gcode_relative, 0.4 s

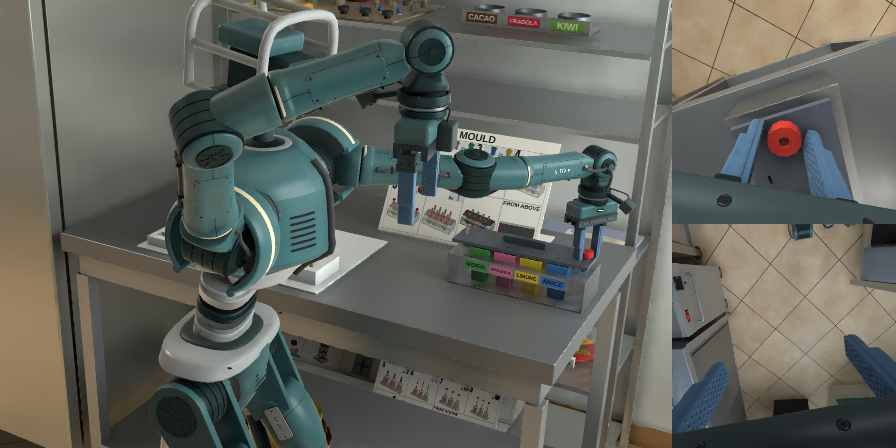R 387 -294 492, 0 0 -100, 0 100 0, 110. L 569 533 119, 0 0 -100, -66 -75 0, 39. Base. Camera 680 -1477 930, -30 88 -36, 94 33 2

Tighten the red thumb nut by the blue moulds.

T2 G91 G1 X0.0 Y0.0 Z0.0 A0.0 B0.0 C2.4 S18.0
